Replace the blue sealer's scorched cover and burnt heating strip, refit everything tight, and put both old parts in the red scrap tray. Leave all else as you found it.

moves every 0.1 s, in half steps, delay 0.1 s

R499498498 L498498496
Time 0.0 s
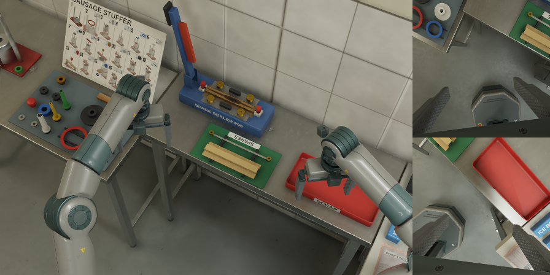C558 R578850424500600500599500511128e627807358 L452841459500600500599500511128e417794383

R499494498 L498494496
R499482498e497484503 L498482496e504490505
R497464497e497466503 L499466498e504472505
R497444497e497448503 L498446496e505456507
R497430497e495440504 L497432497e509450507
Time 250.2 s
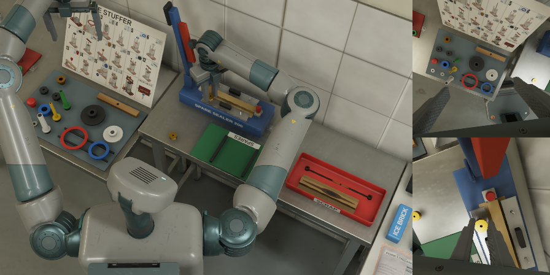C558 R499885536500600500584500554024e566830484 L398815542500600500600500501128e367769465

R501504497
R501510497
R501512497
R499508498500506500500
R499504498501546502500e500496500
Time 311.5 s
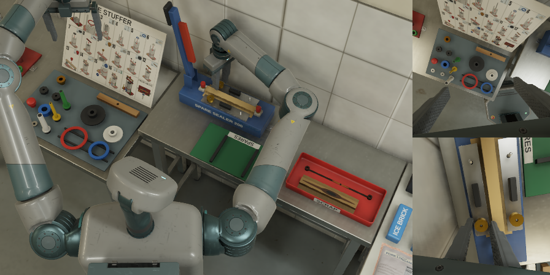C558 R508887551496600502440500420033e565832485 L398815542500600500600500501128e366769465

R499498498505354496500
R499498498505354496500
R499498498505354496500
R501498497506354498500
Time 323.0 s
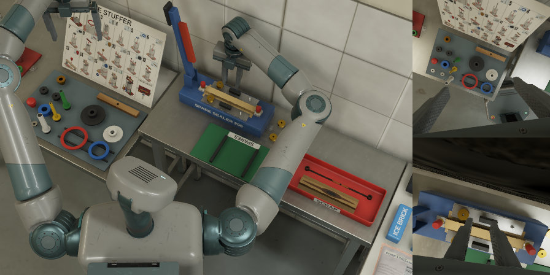C558 R523877542497600502590504456035e580828475 L398815541500600500600500501128e366768465

R627488420497546499500
R627502420497546497500
R625518421497544497500
R617542426497544497500
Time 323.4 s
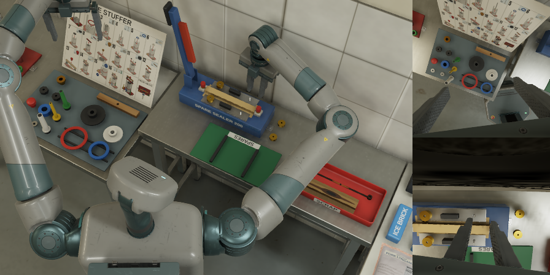C558 R543876530498600502576503435035e596830461 L398815541500600500600500501128e366768465

R603566435497544497500e567528417
R580582448497540497500
R551586465497534499500
R526570480497524499500
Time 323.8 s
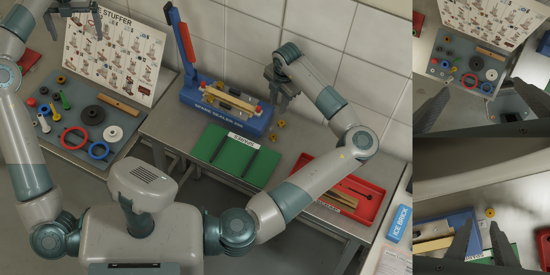C558 R560887520500600501558501419035e606834448 L398815541500600500600500501128e366769465

R509542492
hold
R499502498500502500500
hold
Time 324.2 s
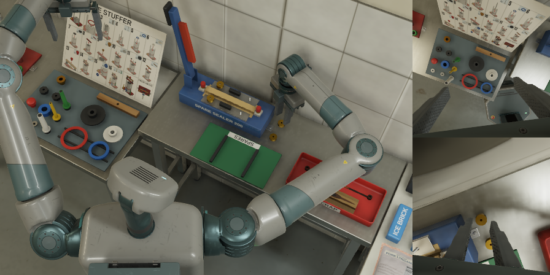C558 R562894519500600500551500414035e607837447 L398815542500600500600500501128e366769465

hold
R497516499
R497532499
R497542499
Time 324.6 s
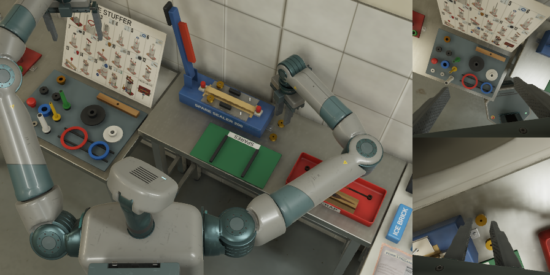C558 R562896519500600500551500414035e607837447 L398815541500600500600500501128e366769465

R499536498
R499526498
R498516496
R497510499
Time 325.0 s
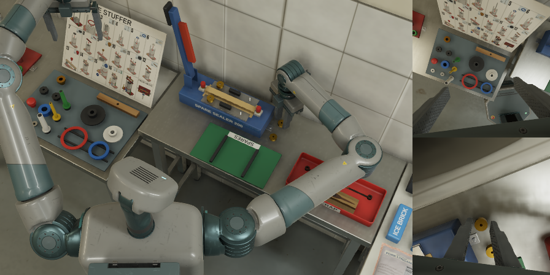C558 R562902519500600499551500414035e607840447 L398815541500600500600500501128e366769465

R497504499
hold
hold
R499498498502500499481
hold
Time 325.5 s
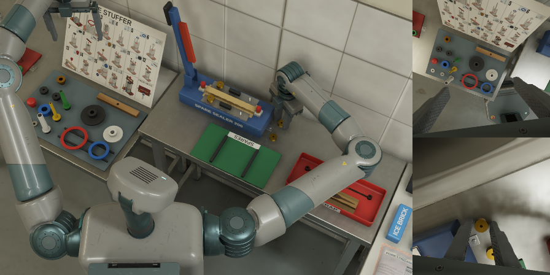C558 R562903519500600500551500414035e607840447 L398815541500600500600500501128e366769465

hold
hold
hold
R497496499500500500492
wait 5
R497496497
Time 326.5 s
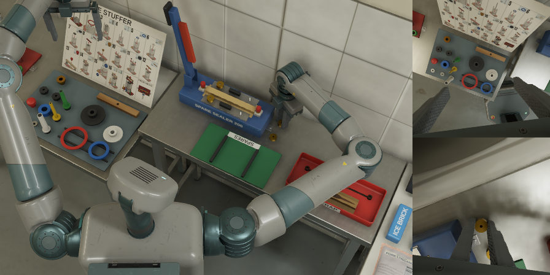C558 R562903519500600500551500414024e607840447 L398815541500600500600500501128e366769465

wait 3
R499490498
R499480498500498500500
R497458499500480500500
R492438501500456500500
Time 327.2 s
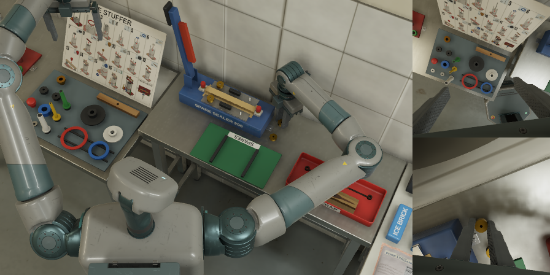C558 R562900519500600500553500415024e607839447 L398815542500600500600500501128e366769465

R483412507500428500500
R471396514499406498500e475458534
R453390527499394498500
R433398537499388498500
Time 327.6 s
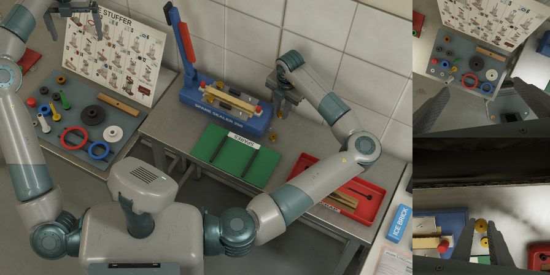C558 R558886521500600500585500447024e604833451 L398815541500600500600500501128e366769465

R416420549500386500500
R404444556500386500500
R399482558500388500500
R404510556502394499500
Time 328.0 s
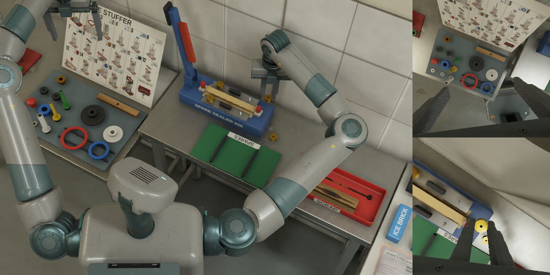C558 R544875530500600499600500508024e593829464 L398815542500600500600500501128e367769465

R427538542502408499500
R451548527502426499500e466516532
R475538513501452502500e483512516
Re492508508
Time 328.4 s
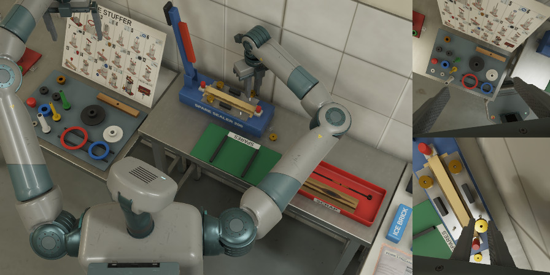C558 R534882536500600499586500551024e586831470 L398815542500600500600500501128e367769465

hold
R499500498502498499500
hold
hold
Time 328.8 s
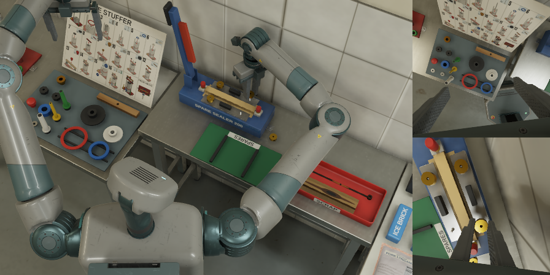C558 R534883536500600500584500554024e586831470 L398815541500600500600500501128e366769465

R499498498500500500500
hold
R499500498
R497504499
R497510499
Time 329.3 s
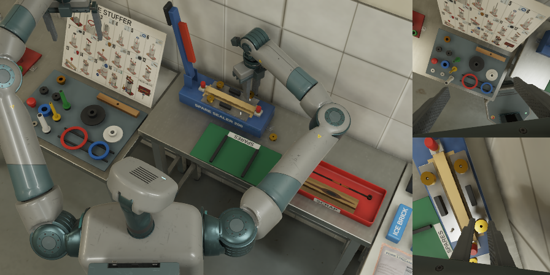C558 R534883536500600500584500554024e586832470 L398815541500600500600500501128e366769465

R497510499
R498508496
hold
hold
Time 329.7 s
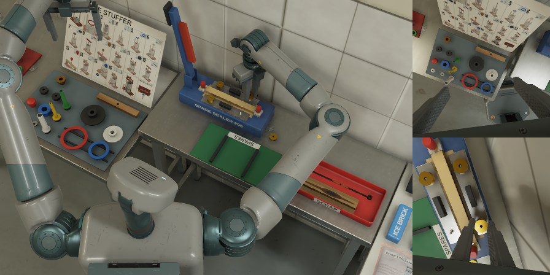C558 R534885536500600500584500554024e586833470 L398815541500600500600500501128e366769465

R499496498
hold
R499496498
R499502498
R499510498
R499512498
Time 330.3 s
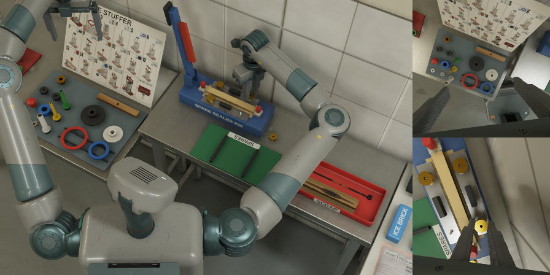C558 R534886536500600500584500554024e586833470 L398815541500600500600500501128e366769465

R499508498500508500500
R499504498500546500500
R498500496500590500500
R497498497500624500500
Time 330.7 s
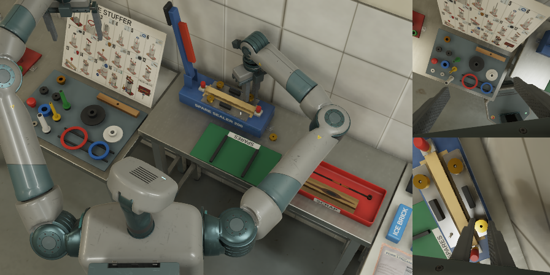C558 R534887536500600500593500537024e587834470 L398815541500600500600500501128e366769465

R497498497500638500500
R497498497500644500500
R497498497500646500500e498496501
R497498497500646500500
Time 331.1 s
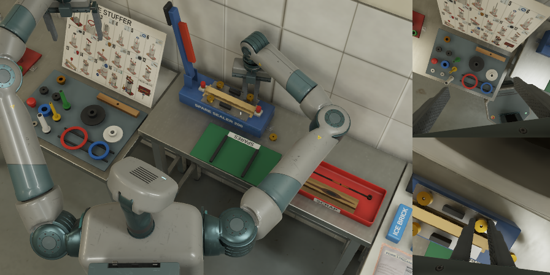C558 R534887536500600500592500460024e587834470 L398815542500600500600500501128e366769465

R497498497500646500500
R497498497500646500500
R497498499500648500500
R497498499500648500500
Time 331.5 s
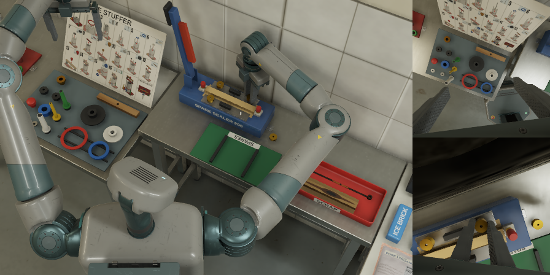C558 R534887536500600500534500406024e587833470 L398815542500600500600500501128e366769465

R497498499500646500500
R497498499500646500500e495496504
R497498499500646500500
R497498499500648500500
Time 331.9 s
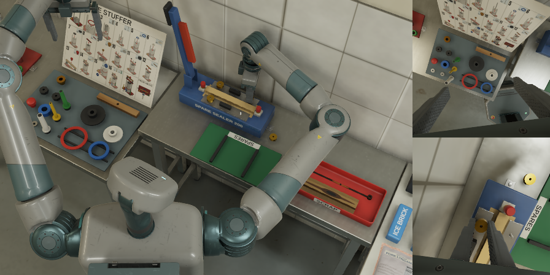C558 R534887536500600500455500411024e587833470 L398815541500600500600500501128e366768465

R497498499500632500500
R497498499500556500500
R497498499500468500510
R497498499500398500509
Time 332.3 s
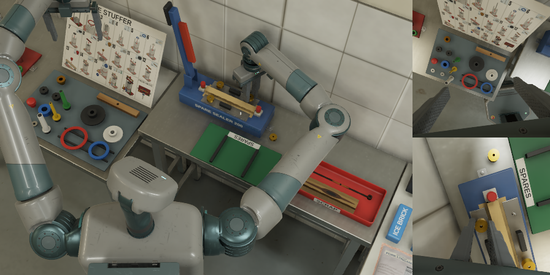C558 R534887536500600500421500438034e586833470 L398815541500600500600500501128e366768465

R497498499500366500500e498502501
R499498498501356502500
R499498498500354500500
R499498498500354500500
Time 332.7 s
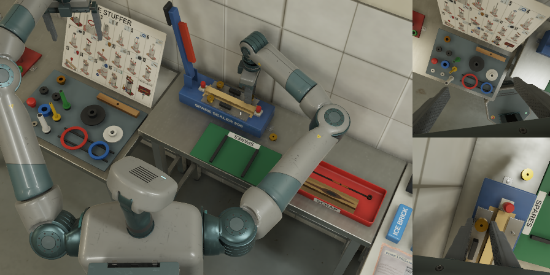C558 R534887536500600500486500401033e587833470 L398815541500600500600500501128e366768465

R499498498500354500500
R499498498500354500500
R499498498500354500500e498500501
R498498496500352500500
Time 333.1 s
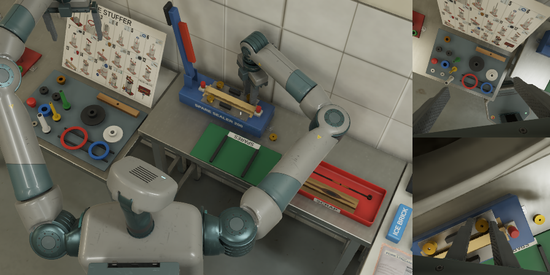C558 R534887536500600500562500422033e586834470 L398815542500600500600500501128e366768465

R498498496500352500500
R498496496500352500500
R499496498500354500500
R499498498500354500500
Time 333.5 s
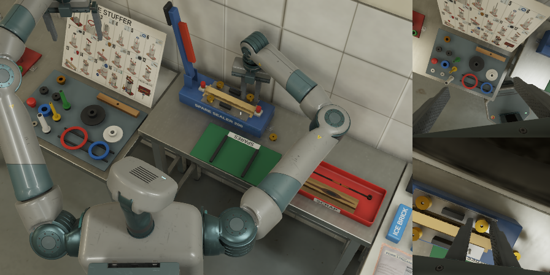C558 R534887536500600500600500492033e587834470 L398815541500600500600500501128e366769465

R499498498500370500500
R499498498502444499500
R499498498502532499483e495496504
R499498498500602500500
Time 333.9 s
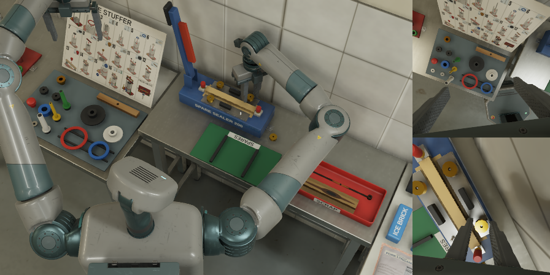C558 R534887536500600500594500535032e587834470 L398815542500600500600500501128e366769465

R499498498500634500500
R498498496500644500500
R497496497500646500500
R497496497500646500500
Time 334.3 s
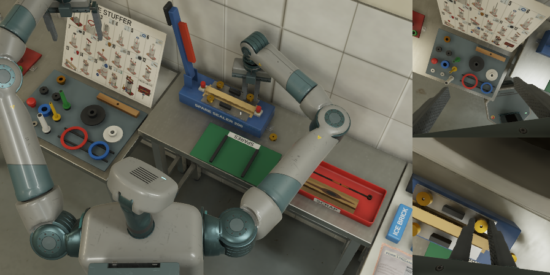C558 R534887536500600500592500460026e587834470 L398815542500600500600500500128e367769465

R497496497500646500500e495496504
R497496497500646500500
R497496497500648500500
R497496497500648500500
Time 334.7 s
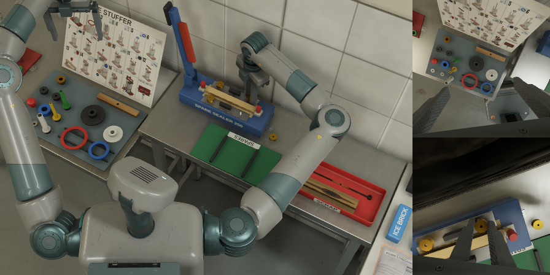C558 R534887536500600500534500406026e587833470 L398815542500600500600500501128e366769465

R497496497500646500500
R497496499500646500500e493494505
R497496499501646502500
R497496499501648502500
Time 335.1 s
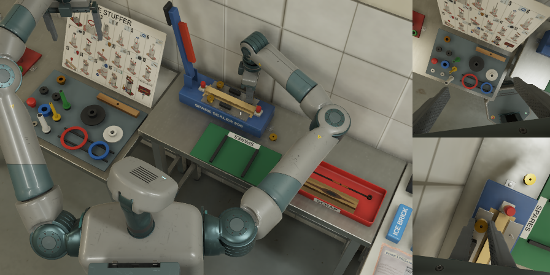C558 R534887536500600500455500411026e587833470 L398815541500600500600500501128e366769465

R497496499501632502500
R497496499500556500500
R497496499500468500510
R497496499500398500507
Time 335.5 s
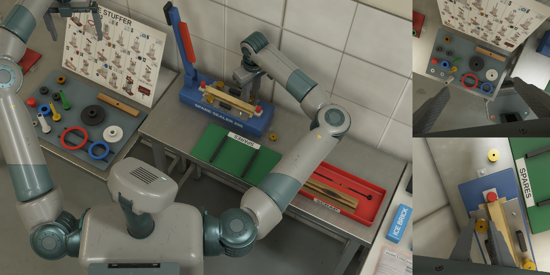C558 R534887536500600500421500438036e587832470 L398815541500600500600500501128e367769465

R497498499500366500500
R499498498500356500500
R499498498500354500500e495498504
R499498498500354500500
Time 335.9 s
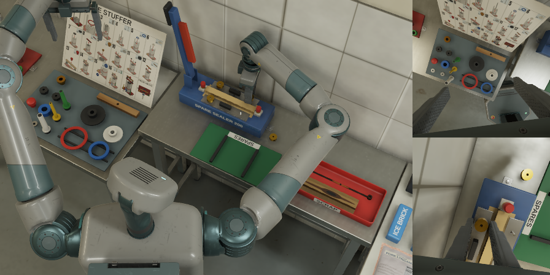C558 R534887536500600500486500401033e586833470 L398815541500600500600500501128e367769465

R499498498500354500500
R498498496500354500500
R499498498500354500500
R499498498500352500500
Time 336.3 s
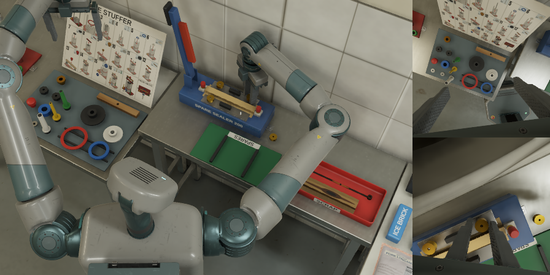C558 R534887536500600500562500422033e587833470 L398815541500600500600500501128e367769465

R499498498500352500500
R499496498500352500500
R499496498500354500500e495498504
R499498498500354500500
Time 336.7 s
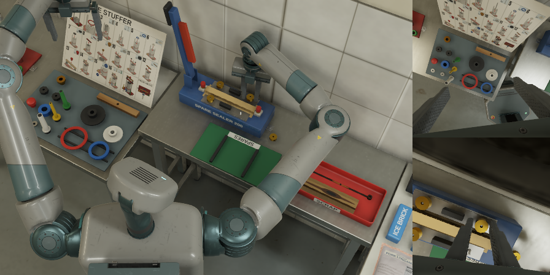C558 R534887536500600500600500492033e587834470 L398815541500600500600500501128e367769465

R498498496500362500500
R498498496500398500500
hold
R499498498
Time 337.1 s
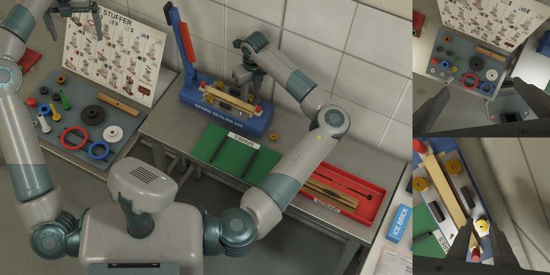C558 R534887536500600500585501552033e587834470 L398815542500600500600500501128e366769465

hold
hold
hold
R499498498500546500483
R499498498500590500500
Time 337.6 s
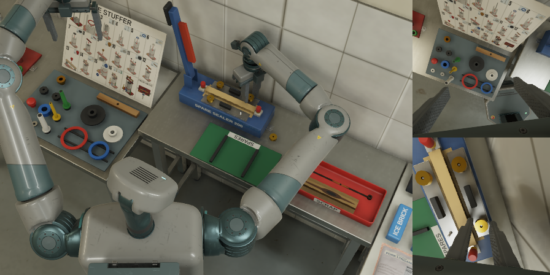C558 R534887536500600500586500551026e587834470 L398815541500600500600500501128e366769465

R497498499500628500500
R497498499500642500500
R497498499500646500500e498494501
R497498497500646500500
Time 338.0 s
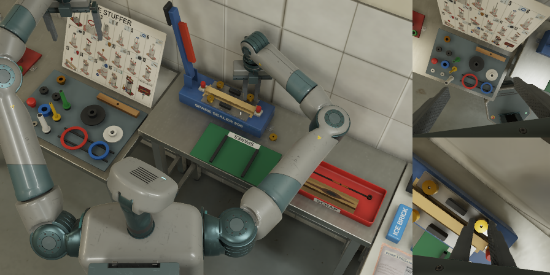C558 R534887536500600500598500479026e587834470 L398815541500600500600500501128e366769465

R497498497500646500500
R497498497500646500500
R497498497500646500500
R497498497500646500500
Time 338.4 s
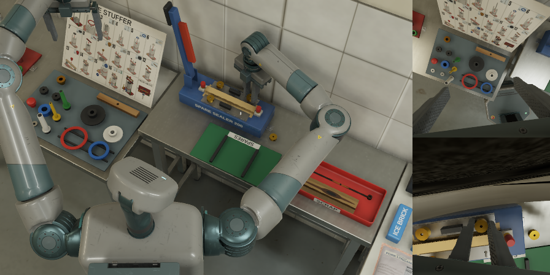C558 R534887536500600500552500415026e587833470 L398815542500600500600500501128e366769465

R497496499500646500500
R497496499500646500500
R497496499500648500500e493494505
R497496499500648500500
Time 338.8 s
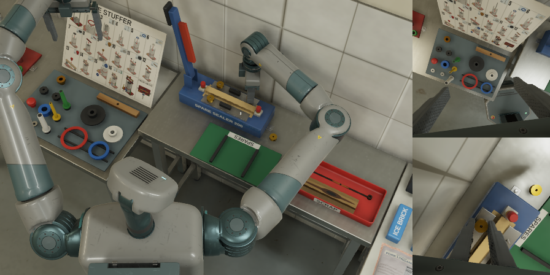C558 R534887536500600500474500404026e587833470 L398815541500600500600500501128e366769465

R497496499500648500500
R497496499500632500500
R497496499500556500500
R497496499501468502510
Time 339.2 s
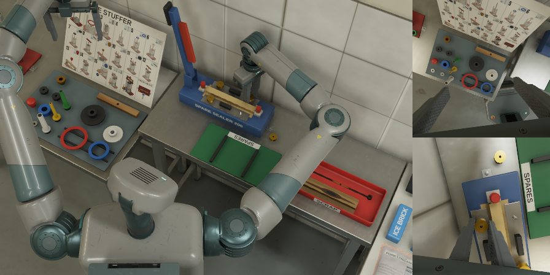C558 R534887536500600500417500444026e586832470 L398815542500600500600500501128e367769465

R497496499501398502507
R499498498500366500500
R499498498500356500500e495500504
R499498498500354500500
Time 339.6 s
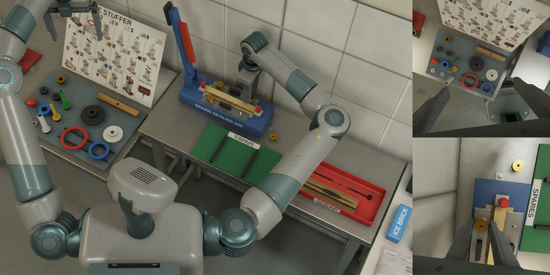C558 R534887536500600500466500406033e587833470 L398815541500600500600500501128e367769465

R499498498500354500500
R499498498500354500500
R499498498500354500500
R499498498500352500500
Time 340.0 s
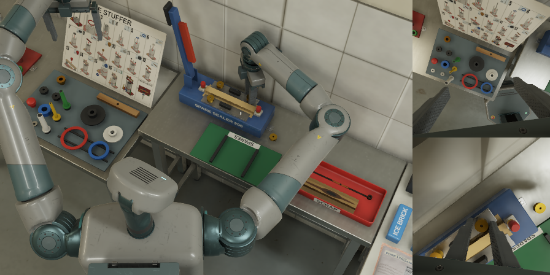C558 R534887536500600500545500411033e587833470 L398815541500600500600500501128e366769465

R498498496500352500500
R498498496500352500500e495498504
R498498496500354500500
R499496498502354499500
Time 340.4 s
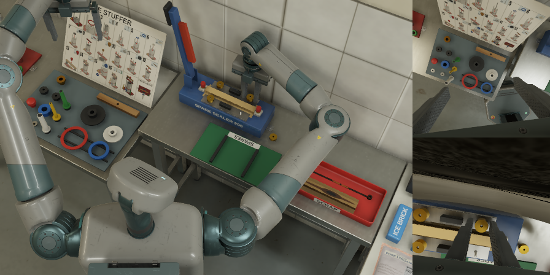C558 R534887536500600500596500472033e587833470 L398815542500600500600500501128e366769465

R499496498502354499500
R497496499502368499500
R499498498500444500500
R499498498500532500483
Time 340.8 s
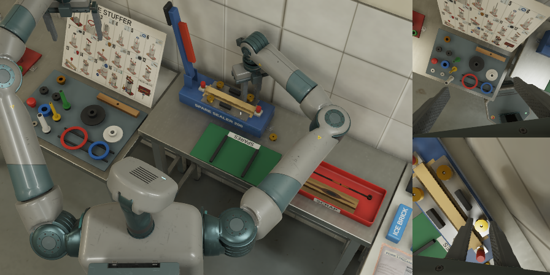C558 R534887536500600500591500541033e587834470 L398815541500600500600500501128e366769465

R499498498500602500500
R499498498500634500500e495496504
R498498496500644500500
R497498497500646500500
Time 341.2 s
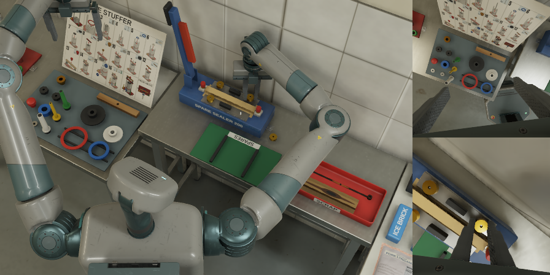C558 R534887536500600500598500480024e587834470 L398815541500600500600500501128e366769465

R497498497500646500500
R497498497500646500500
R497498497500646500500
R497498497500648500500e495496504
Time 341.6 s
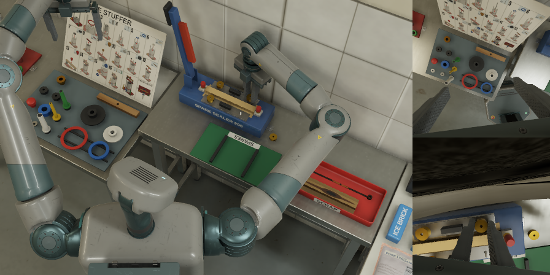C558 R534887536500600500552500415024e587834470 L398815542500600500600500501128e366769465

R497498497500648500500
R497498497500646500500
R497498499501646502500
R497498499501646502500
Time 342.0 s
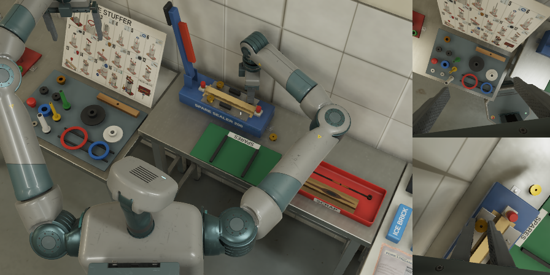C558 R534887536500600500474500404024e587833470 L398815542500600500600500501128e366768465

R497498499501648502500
R497498499500632500500e496494502
R497498499500556500500
R497498499500468500510
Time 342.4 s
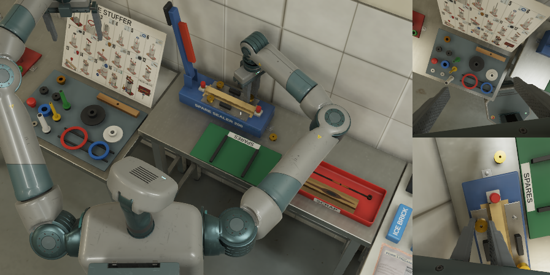C558 R534887536500600500417500444024e587832470 L398815541500600500600500501128e366769465

R497498499500398500509
R499498498500366500500
R499498498500356500500
R499498498500354500500
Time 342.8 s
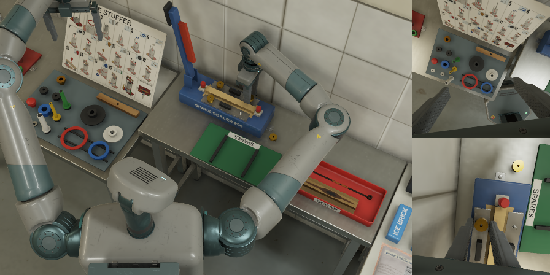C558 R534887536500600500466500406033e586833470 L398815541500600500600500501128e367769465

R499498498500354500500
R499498498500354500500
R499496498500354500500e495496504
R498496496500354500500
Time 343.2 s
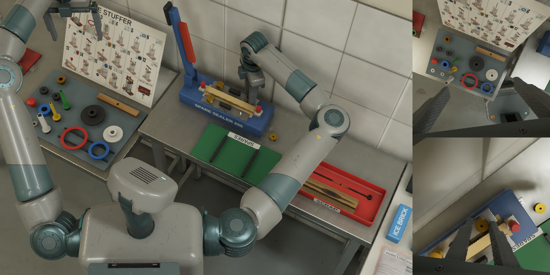C558 R534887536500600500545500411033e586834470 L398815542500600500600500501128e367769465

R498496496500354500500
R498498496500352500500
R499498498500352500500
R499498498500352500500
